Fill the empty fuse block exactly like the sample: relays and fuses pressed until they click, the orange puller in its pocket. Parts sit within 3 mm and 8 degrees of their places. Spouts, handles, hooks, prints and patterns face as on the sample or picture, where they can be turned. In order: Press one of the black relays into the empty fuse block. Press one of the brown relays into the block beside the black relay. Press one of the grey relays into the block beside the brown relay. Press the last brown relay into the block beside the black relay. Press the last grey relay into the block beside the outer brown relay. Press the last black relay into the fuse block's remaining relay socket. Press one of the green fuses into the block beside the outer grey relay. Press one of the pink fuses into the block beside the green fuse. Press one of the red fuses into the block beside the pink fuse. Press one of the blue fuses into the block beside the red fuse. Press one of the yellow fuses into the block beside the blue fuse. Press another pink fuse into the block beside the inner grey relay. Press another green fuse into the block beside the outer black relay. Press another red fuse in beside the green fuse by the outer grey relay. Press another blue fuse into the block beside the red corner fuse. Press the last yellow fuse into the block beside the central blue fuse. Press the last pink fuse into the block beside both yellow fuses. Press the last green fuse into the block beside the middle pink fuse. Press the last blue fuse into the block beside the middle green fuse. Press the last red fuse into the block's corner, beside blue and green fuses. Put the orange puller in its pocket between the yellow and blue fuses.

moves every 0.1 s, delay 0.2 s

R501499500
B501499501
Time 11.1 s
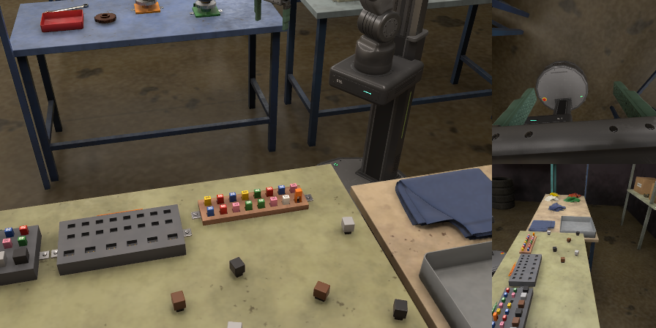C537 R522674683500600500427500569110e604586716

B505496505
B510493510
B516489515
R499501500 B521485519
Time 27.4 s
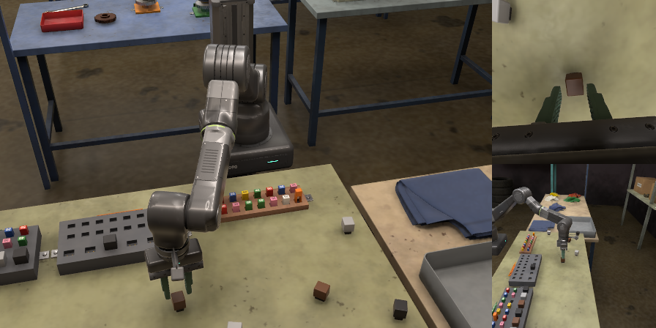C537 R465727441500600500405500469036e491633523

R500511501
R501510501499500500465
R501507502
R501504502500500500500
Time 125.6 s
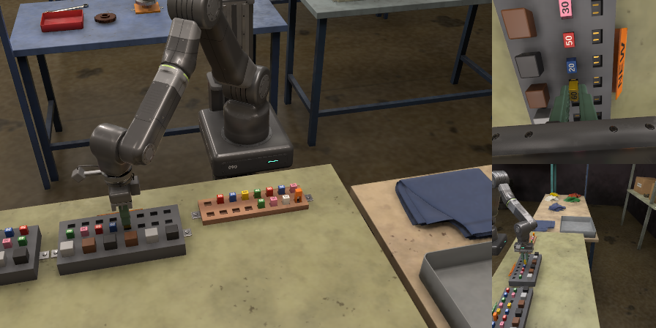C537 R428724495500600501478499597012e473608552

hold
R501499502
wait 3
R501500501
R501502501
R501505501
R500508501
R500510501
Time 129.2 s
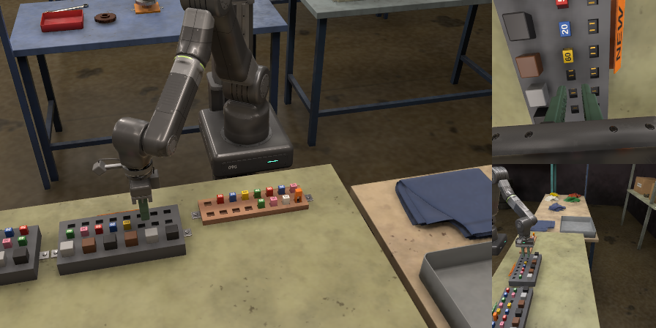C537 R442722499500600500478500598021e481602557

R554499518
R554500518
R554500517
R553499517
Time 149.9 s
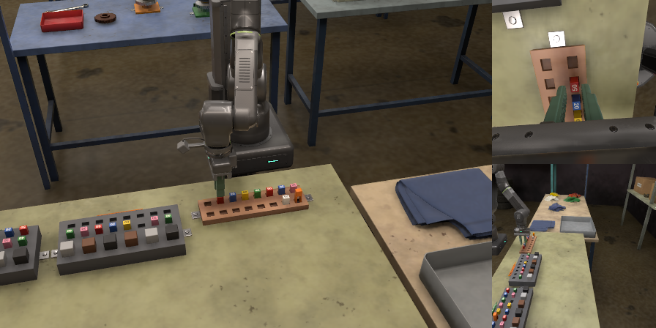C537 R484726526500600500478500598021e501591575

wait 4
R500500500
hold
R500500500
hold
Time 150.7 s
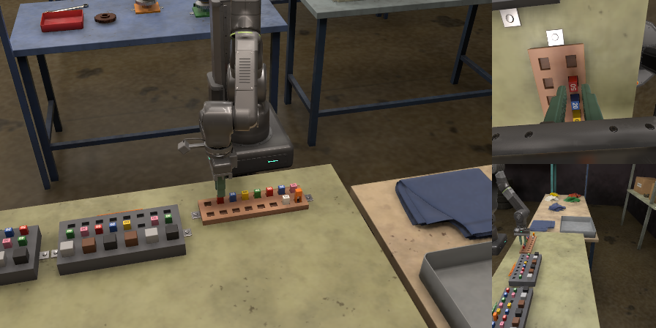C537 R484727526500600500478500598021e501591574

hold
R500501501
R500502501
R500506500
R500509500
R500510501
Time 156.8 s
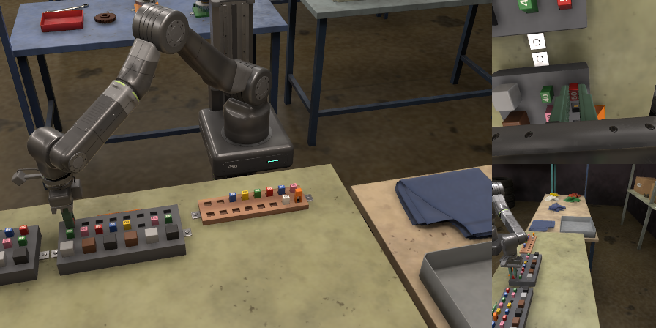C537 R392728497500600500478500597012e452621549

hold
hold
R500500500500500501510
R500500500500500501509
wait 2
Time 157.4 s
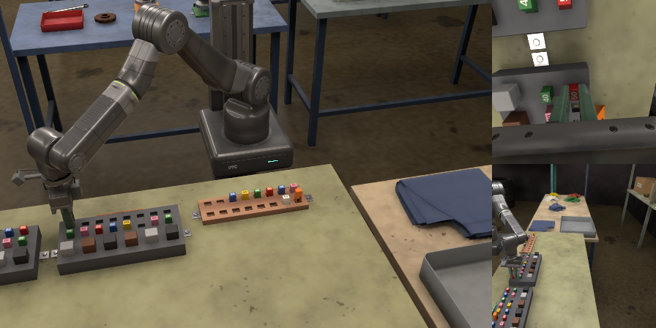C537 R392728497500600500478500598014e452621549

R502497501
R501496501
R501493502
R502488502
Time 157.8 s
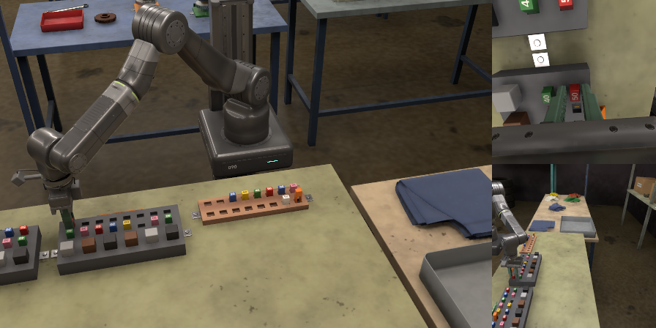C537 R392727496500600500478500598021e452621548

R507485503
R515488505
R526493509
R537497512
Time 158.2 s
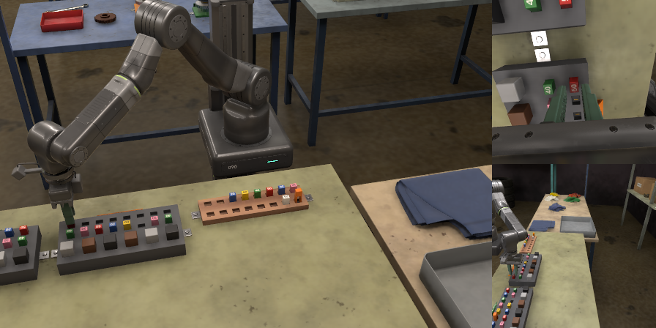C537 R394723497499600500478500597021e454619550

R545498515
R550499516
R552499517
R553499517
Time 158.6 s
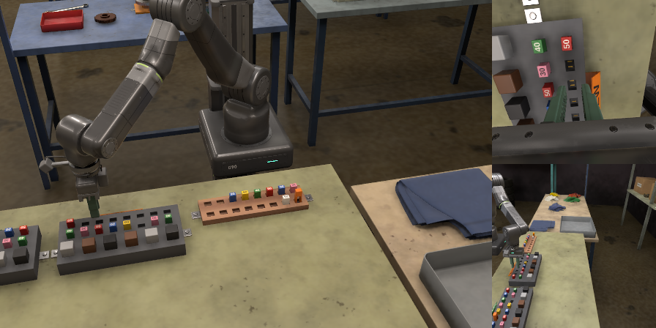C537 R410722502499600500478500597021e463610554

R552499517
R552499517
R552499517
R552499517
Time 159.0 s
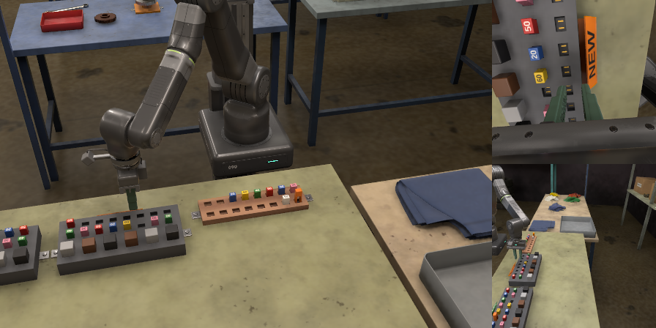C537 R432722509499600500478500598021e475601561

R552499517
R552499517
R552500517
R552500517
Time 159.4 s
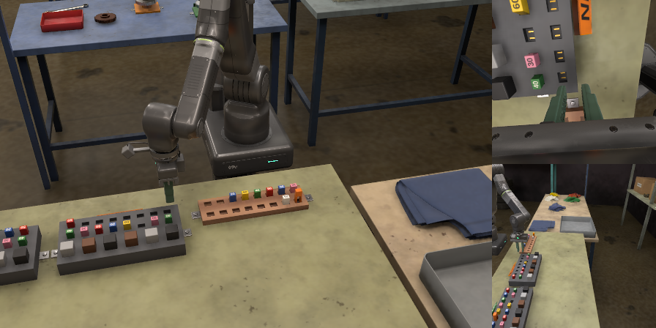C537 R455722516499600500478500598021e487595568

R552501516
R551503516
R546507515
R537510512
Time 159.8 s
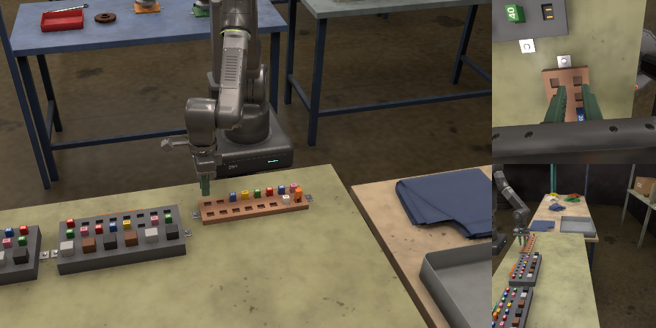C537 R480723524499600500478500598021e500590576

R527510509
R515507505
R507503502
hold
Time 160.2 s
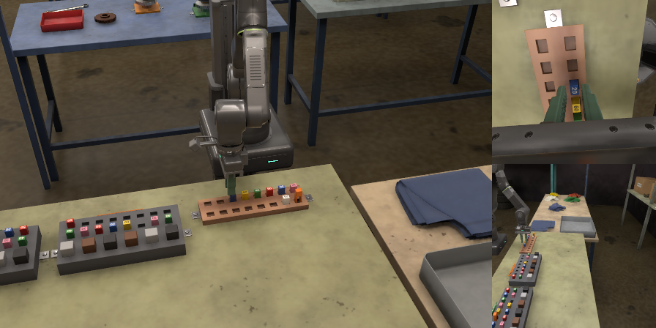C537 R492726528499600500478500597021e504590577

hold
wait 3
R499500500
hold
hold
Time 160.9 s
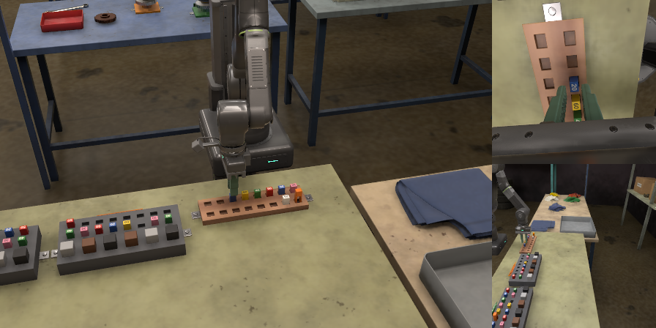C537 R493727528500600500478500597021e505590576

R500500501
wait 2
R500501501
R500502501
R500505501
R500508501
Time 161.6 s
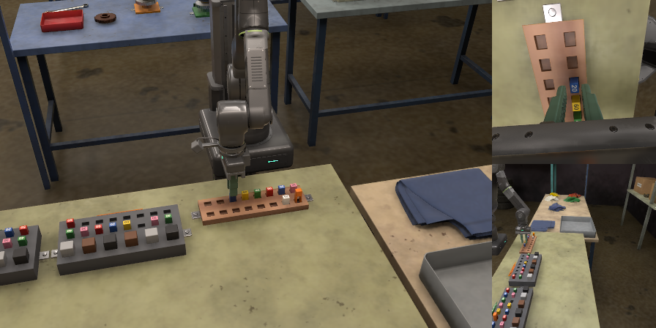C537 R492727528500600500478500598021e505591575

R500510501
R500510500500499500479
R501507500
R501504501
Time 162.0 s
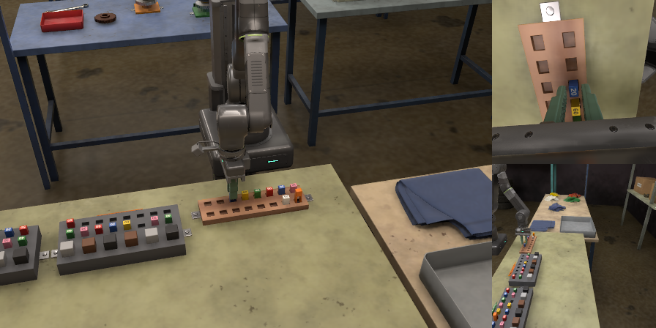C537 R492730528500600500478500597021e505592572

R500501501
hold
hold
hold
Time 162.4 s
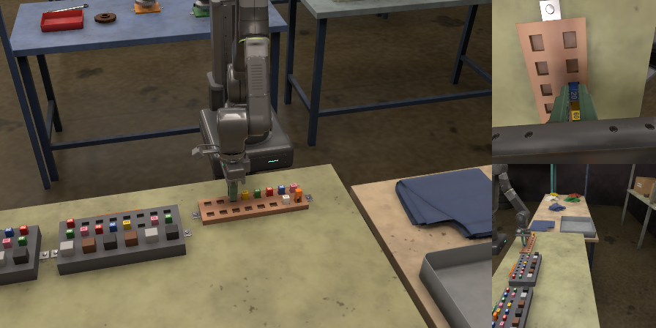C537 R492732528500600500477500597012e505593570

hold
R500499501
R500495501
R499485500
R497475500500497500500
R491471498500490500500
R482471495500482500500
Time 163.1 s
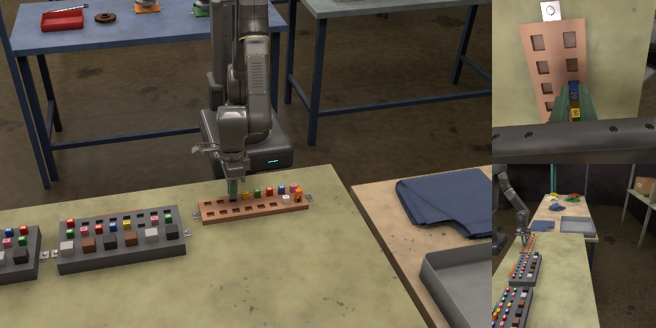C537 R492730528500600500477500597012e505591573

R471478491500472500500
R462487489500463500500
R456495487500457500500
R453499485500454500500
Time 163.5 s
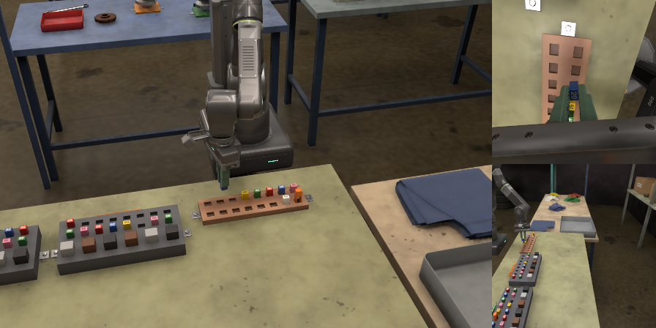C537 R485718525500600500452500588012e501588582

R453500485500453501500
R453500486499453501500
R453500486499453500500
R453500486500453500500
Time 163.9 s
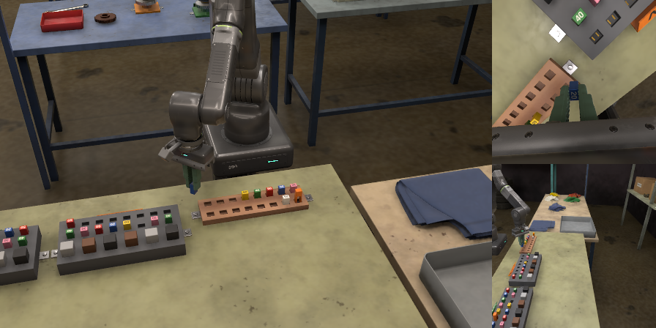C537 R465717519500600500408500540012e494591576

R453500486500453501500
R454499486499453501500
R454499486499453501500
R454499486500453501500
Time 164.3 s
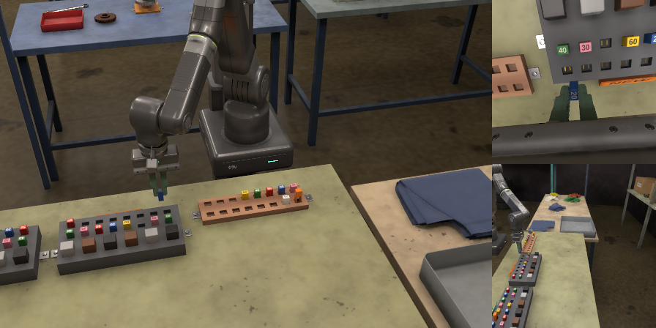C537 R444717512501600500404501472012e483595568

R454500486500452500500
R454501486500453500500
R455505487499454500500
R457508487499456500500
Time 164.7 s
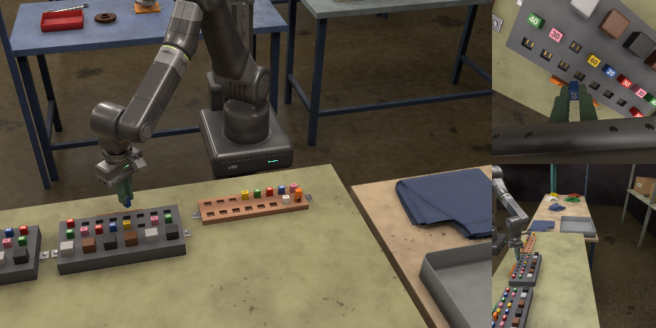C537 R424717506501600500445501417012e472602561

R464512490499462501500
R472513492499471501500
R483509495499482501500
R492505498500491500500
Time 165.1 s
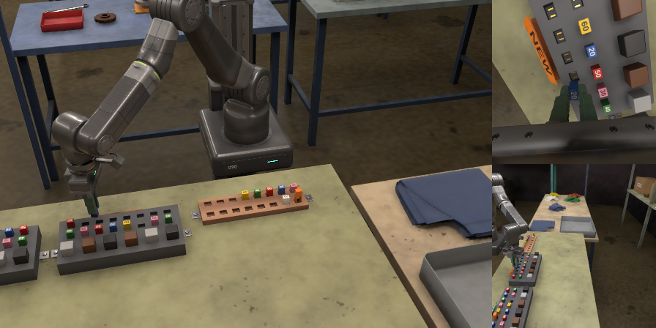C537 R405721500501600501505501400012e461611554

hold
R501500501500499500500
hold
hold
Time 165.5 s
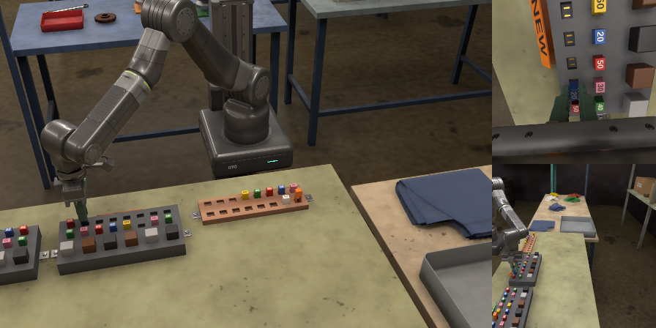C537 R400724498501600501522500403012e458615551

hold
hold
R501498501
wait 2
R501499502
hold
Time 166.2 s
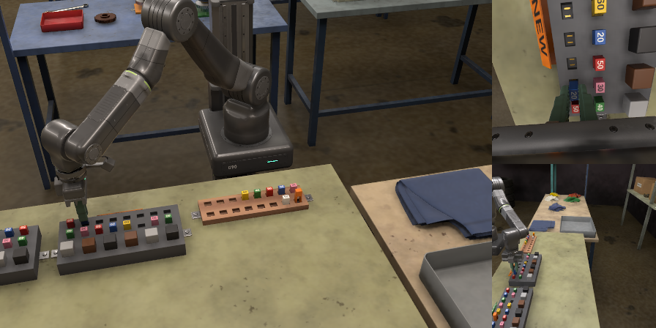C537 R400724499501600500523500403012e458615552

R501499501
R501500501
R501502501
R501505501
R501508501
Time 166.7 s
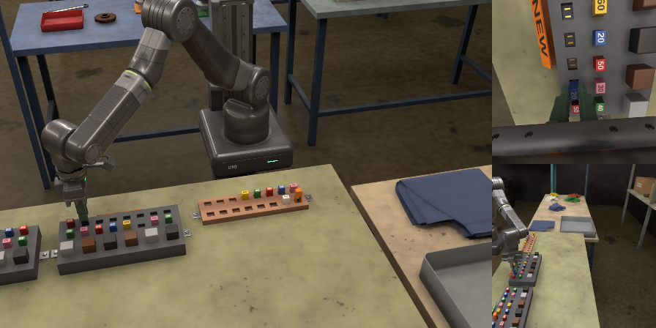C537 R401724499501600500523500403012e458615552

R501510501
R501512501
R501515501
R501518501
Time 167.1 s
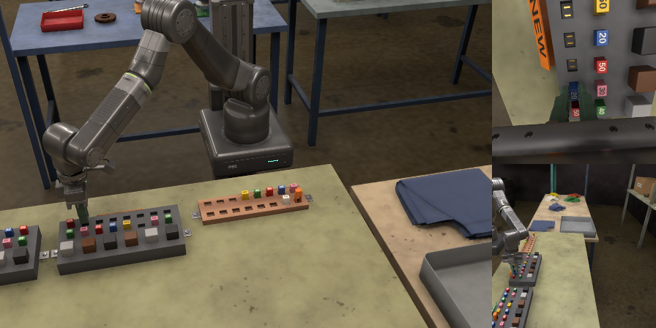C537 R401726499500600500523500403012e457616551

R501519501
R501518501
R500500499500500500500
hold
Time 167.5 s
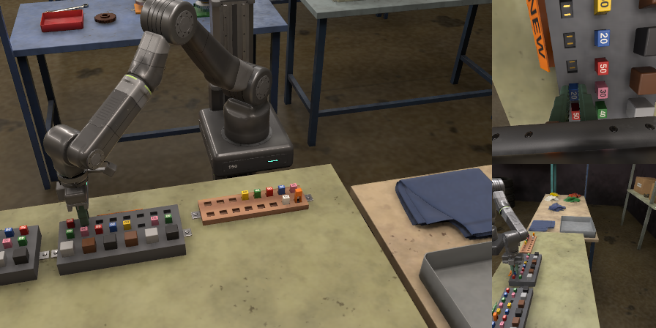C537 R401727499500600500523500403012e457617550

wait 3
R500500500
R501499501
R501499501499500500510
R501499501499500500509
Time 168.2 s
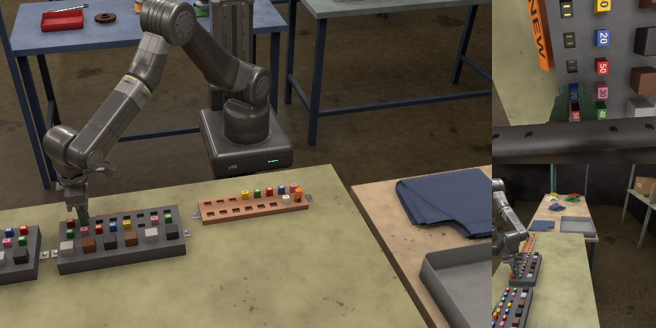C537 R401727499500600501523501403012e457617550

hold
hold
hold
hold
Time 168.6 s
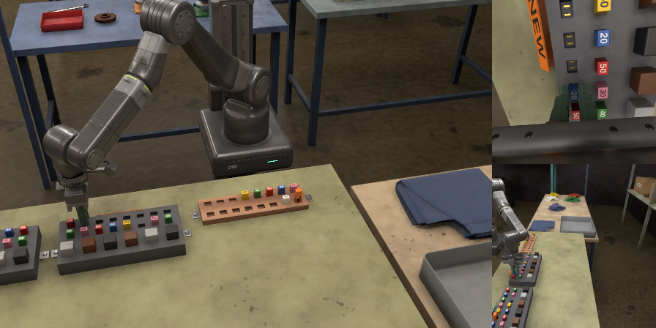C537 R401727499500600500523500403020e457616550

hold
R501497501
R502492501
R506485503
R513480505
R525481509
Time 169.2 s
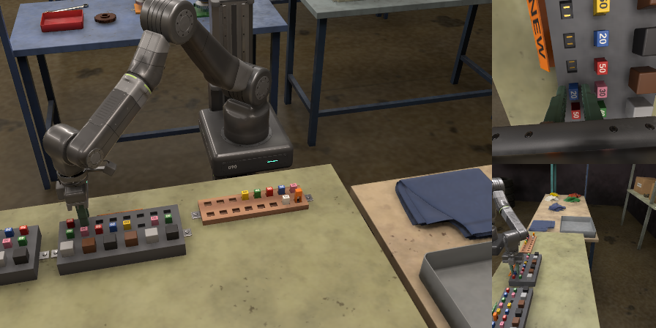C537 R401726499501600500523500403021e457616551

R537485512
R547491515
R552496517
R554499518
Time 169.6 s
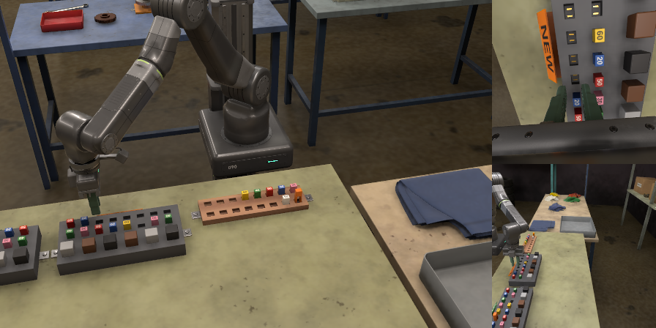C537 R411719502500600500523500403021e465608556

R555499518
R555499518
R555499518
R555500518
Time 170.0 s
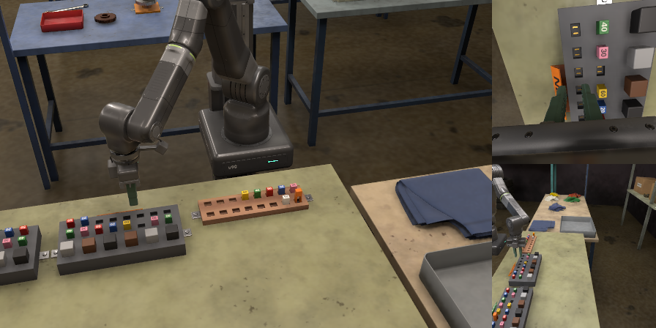C537 R433718509500600500523500403021e478599564

R555500518
R555499517
R555499517500500500500
R555501518
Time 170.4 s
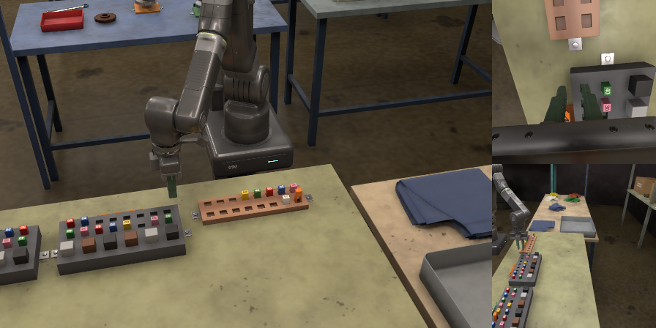C537 R460718517500600500523500403021e493591574

R555503518
R554508516
R550514515499500500500
R541517513
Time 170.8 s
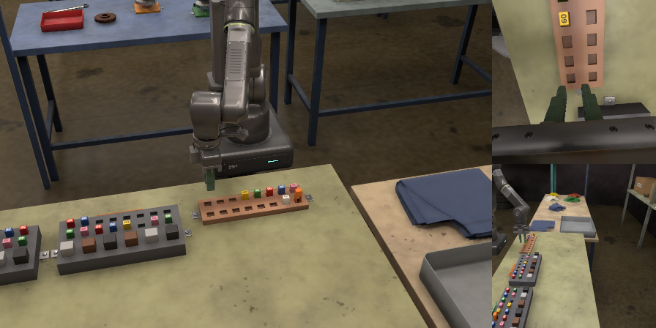C537 R481719524499600499523500403021e500589580

R531516510
R518511506
R509505503
R503502501
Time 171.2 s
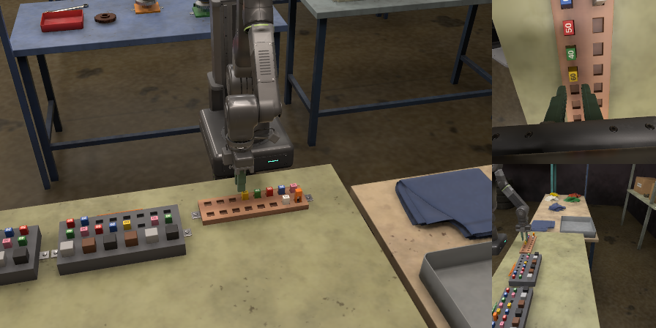C537 R499725529499600499523499403021e507589580

hold
hold
hold
hold
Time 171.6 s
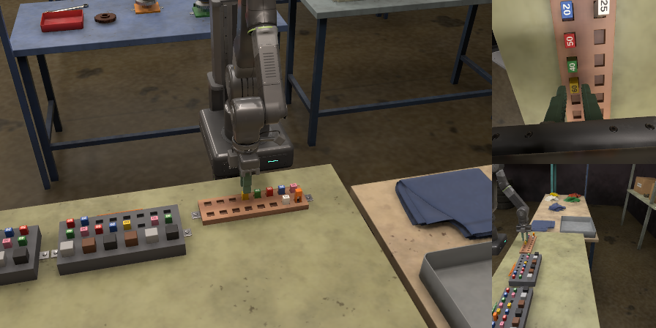C537 R501727530499600499523499403021e509589579

hold
R499500500
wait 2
R499501501
R499503501
R499506500500501500500
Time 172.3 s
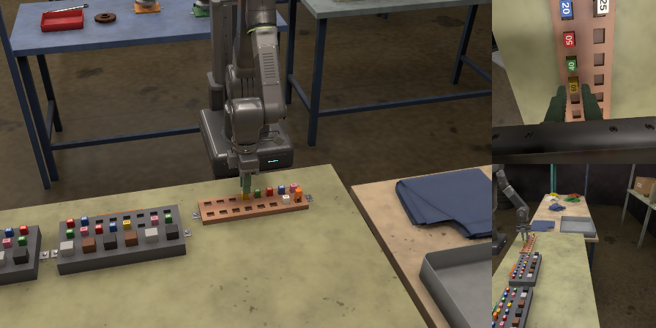C537 R501727530500600499523499403021e509590579

R500508500
R500509500
R500509501500500500479
R500507501
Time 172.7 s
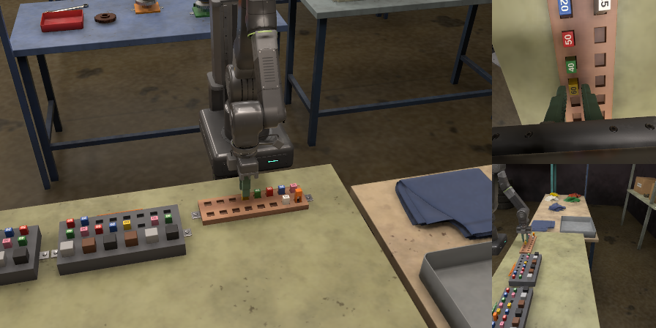C537 R500730530500600499522499402021e509591576

R500504501
hold
hold
hold
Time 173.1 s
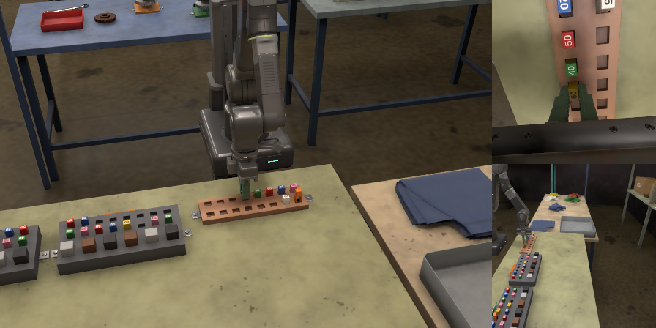C537 R500732530500600499522499402012e509592573

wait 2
R500498500
R500494500
R499485500
R497478500500503500500
R491476498500510500500
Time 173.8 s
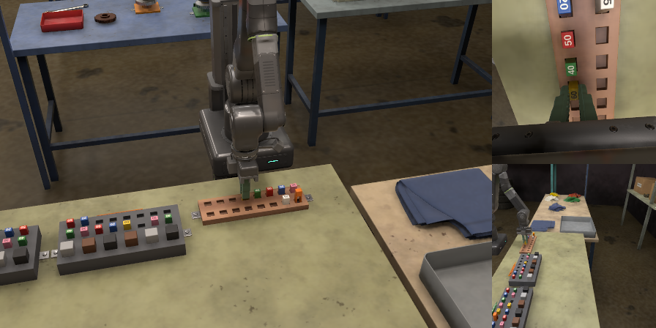C537 R500732530500600499522499402012e509591574

R483478496500518500500
R473485492500528500500
R465493489500537500500
R460498487501543500500
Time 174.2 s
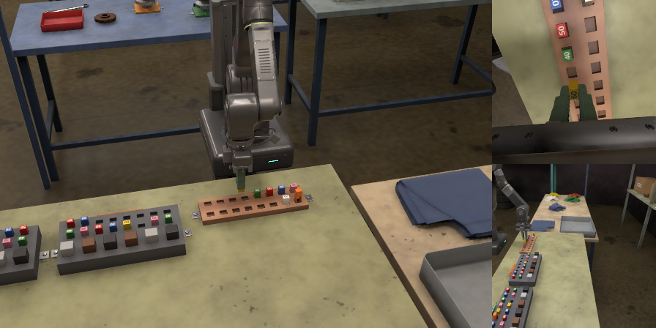C537 R497722528500600499508499400012e506588582

R458500487501546501500
R458500487500547501500
R458500487500546501500
R457499487500546501500
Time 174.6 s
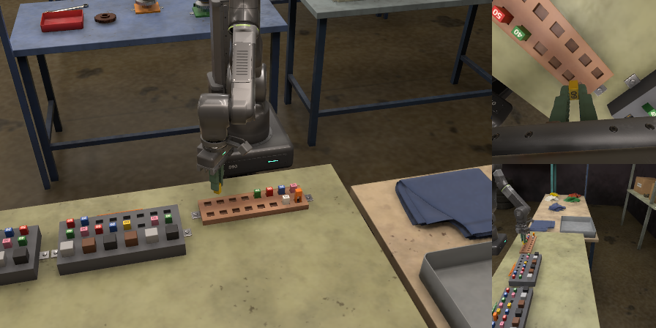C537 R480720523500600500449500414012e500590578

R457500487500546501500
R458500487500547501500
R458500487500547501500
R458499487500546501500
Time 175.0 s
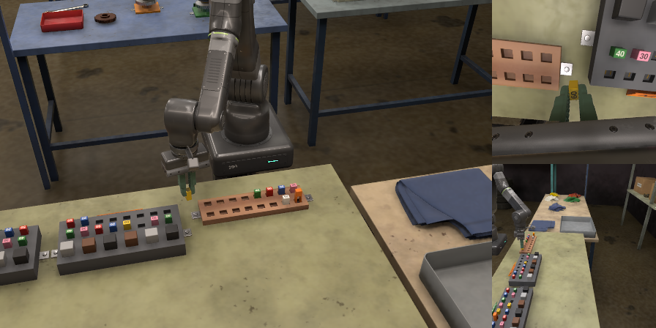C537 R461720517499600501406500467012e492593571

R458499487500546500500
R458499487500547500500
R458500487500547501500
R459501488500545501500
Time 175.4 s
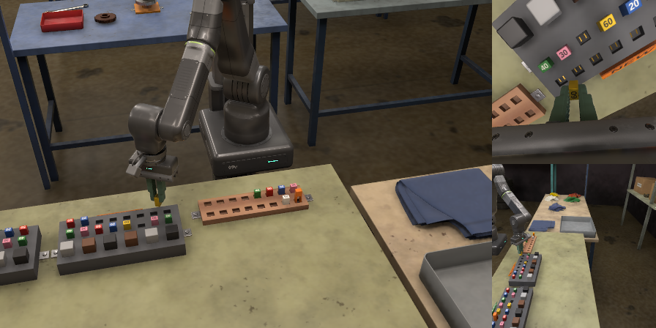C537 R443720511500600501406499535012e482597564

R461503488500543501500
R467505490500537501500
R475507492500529500500
R485506496499518500500
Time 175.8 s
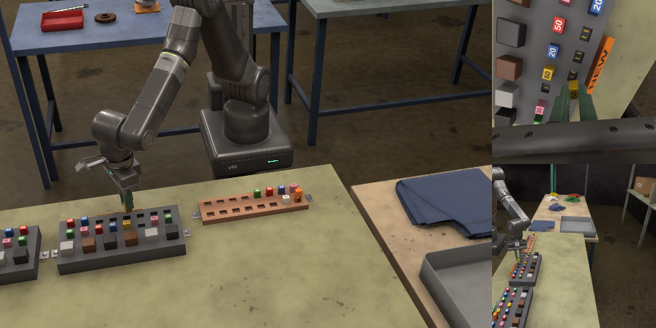C537 R423722504501600502455499589012e470606557

R493503499499509501500
R499500500500503501500
hold
hold
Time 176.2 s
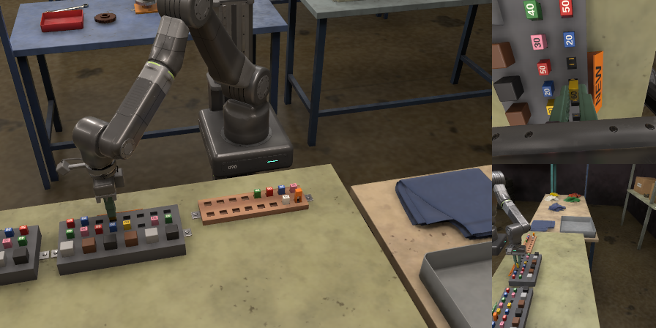C537 R417724503501600501478499597012e467608555

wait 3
R501499502
hold
R501498502
hold
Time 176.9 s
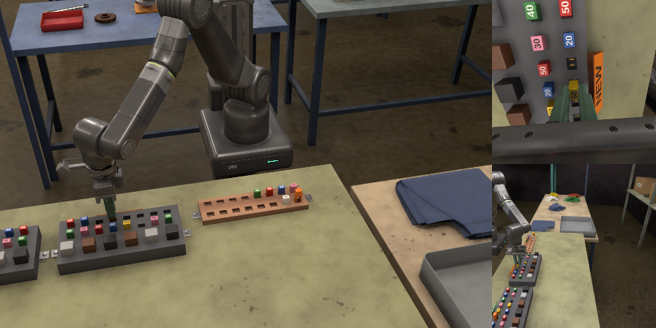C537 R417724502501600502477498597012e467608555

R501499501
hold
R501500500
R501502500
R501505500
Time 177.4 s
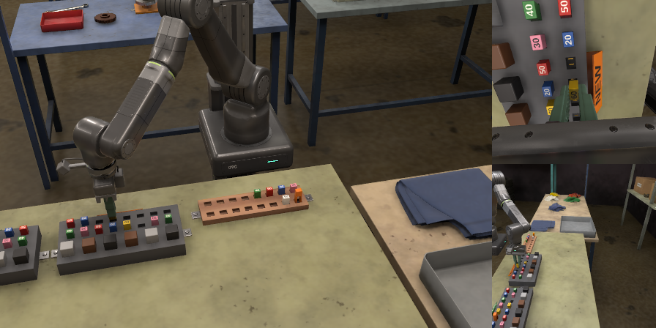C537 R417724503501600502477499597012e467608555

R501508501
R501510501
R501512501
R501514501
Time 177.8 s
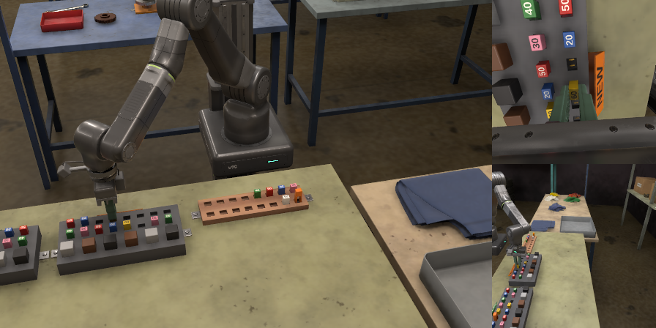C537 R417726502501600502477499597012e467609554

R501517501
R501516501
R501515501
R501516501
